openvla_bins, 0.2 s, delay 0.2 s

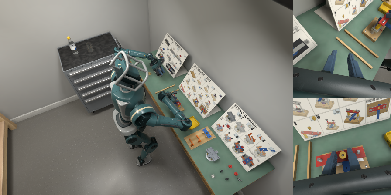R 270 18 1609, 69 16 71, 41 72 -56, 27. L 161 -243 1772, 62 72 31, -55 68 -47, 29. Base. Camera 1427, -6 -60 -80

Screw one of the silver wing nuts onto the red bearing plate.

132 124 112 128 128 128 69 109 99 155 135 102 119 67 128 128 128
